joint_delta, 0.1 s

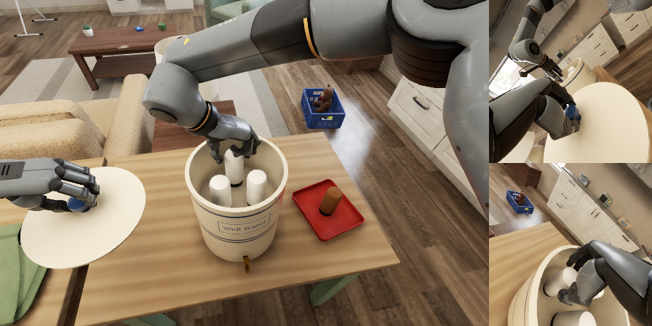R joints 119 17 -109 75 -77 91 -45, 505 58 273, 0 -1 -100, 45 -89 0, 49, tips 17 14 123, 26 79 125, 6 79 124, -13 40 67. L joints -29 51 36 116 -67 85 107, 344 335 290, 19 -25 -95, -34 89 -30, 25, tips 17 -26 123, 25 -67 125, 6 -67 124, -14 -62 121. Torso joints 647. Camera 129 6 679, 65 4 -76, 7 -100 0

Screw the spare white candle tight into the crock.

R524576507637391372353499t500500500i500500500m500500500r500500500 L500502503502501500504485t503475492i498521492m500512495r500500500
